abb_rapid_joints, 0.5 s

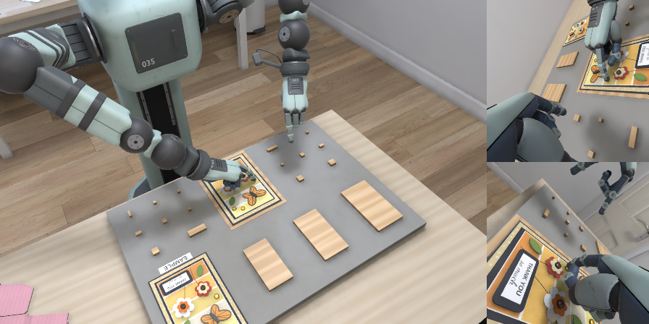R joints 120 21 37 106 -1 -6 -72, 488 -4 825, 4 13 -99, 34 93 14, 0, tips 27 66 79, 24 92 102, 5 34 54, -8 31 49. L joints 145 48 40 127 38 2 -46, 459 173 911, 0 0 -100, -86 50 0, 60, tips 13 10 103, 12 -87 104, 6 -36 62, -8 -34 55. Torso joints 628. Base. Camera 1006 -243 1516, -61 32 -73, 51 86 -5
T_ROB_R: MoveAbsJ [120.2,21.1,36.5,105.6,-1.0,-6.4,-72.1], vmax, fine, tool0;
T_ROB_R: g_MoveTo 0.0;
T_ROB_R: Set_thumb [27.1,65.9,79.4];
T_ROB_R: Set_index [24.3,92.0,101.8];
T_ROB_R: Set_middle [4.6,33.7,53.9];
T_ROB_R: Set_ring [-8.3,31.5,49.2];
T_ROB_L: MoveAbsJ [144.5,48.1,39.8,127.4,37.7,1.7,-45.9], vmax, fine, tool0;
T_ROB_L: g_MoveTo 59.7;
T_ROB_L: Set_thumb [12.9,10.4,103.1];
T_ROB_L: Set_index [12.2,-87.4,104.3];
T_ROB_L: Set_middle [5.7,-36.4,61.8];
T_ROB_L: Set_ring [-8.2,-33.8,55.2];
Set_torso [628.2];
Set_base [0.0,0.0,0.0];

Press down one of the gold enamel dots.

T_ROB_R: MoveAbsJ [120.5,21.3,36.4,105.6,-1.0,-6.6,-72.1], vmax, fine, tool0;
T_ROB_R: Set_thumb [27.0,66.0,79.5];
T_ROB_R: Set_index [24.3,92.6,101.4];
T_ROB_R: Set_middle [4.7,33.7,53.8];
T_ROB_R: Set_ring [-8.3,31.4,49.0];
T_ROB_L: MoveAbsJ [144.5,48.1,39.8,127.4,37.7,1.6,-45.9], vmax, fine, tool0;
T_ROB_L: g_MoveTo 59.4;
T_ROB_L: Set_thumb [13.0,10.1,103.6];
T_ROB_L: Set_index [12.3,-88.7,103.1];
T_ROB_L: Set_middle [5.8,-36.4,61.3];
T_ROB_L: Set_ring [-8.1,-33.8,55.3];
Set_base [0.1,-0.1,0.0];
